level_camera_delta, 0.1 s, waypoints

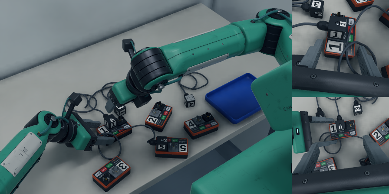R -30 780 808, -29 87 41, 81 -1 59, 80. L -92 929 832, 66 58 48, 59 0 -81, 63. Camera 959, 2 69 73, 100 -3 0

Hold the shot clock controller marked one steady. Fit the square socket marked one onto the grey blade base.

R501495498500500500500 L485479489500500500501
